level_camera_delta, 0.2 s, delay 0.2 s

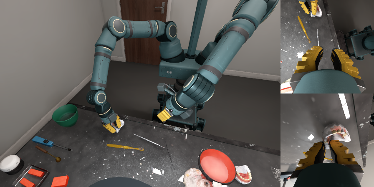R -144 592 436, 32 93 -16, 66 -10 74, 8. L 92 428 385, -38 87 31, 65 1 76, 23. Camera 618, -2 64 77, 100 2 0

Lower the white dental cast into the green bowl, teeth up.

R461445509495512505494 L500500500500500500498
